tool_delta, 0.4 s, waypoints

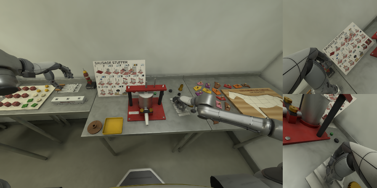R 295 620 443, -3 100 5, -55 -6 83, 0, tips 18 38 122, 19 62 124, 7 47 76, -11 43 68. L -405 322 402, 4 98 17, -21 17 -96, 60, tips 12 -13 134, 25 -89 135, 7 -89 136, -11 -90 132. Base. Head -3 46. Camera 636, 0 72 69, 100 0 0

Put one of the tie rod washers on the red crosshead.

R501503481500500500499t501505498i501495498m500500496r500501496 L500500500t500501500m500499500r500500500 B500500500
